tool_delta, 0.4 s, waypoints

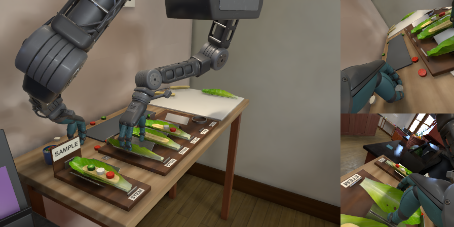R -113 427 809, -1 100 -1, -50 -1 -87, 61, tips 16 8 124, 23 83 125, 6 85 124, -10 41 66. L -331 465 870, 1 100 0, -27 0 -96, 17, tips 16 -28 125, 24 -59 125, 6 -61 125, -10 -40 66. Base. Camera 479, 1 37 93, 100 -2 0

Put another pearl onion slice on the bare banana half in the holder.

R501497493501500500532t499480498i501511500m500506501r500500500 L501500501500500500484t500492498i499502499m500502499r500500496 B500500500
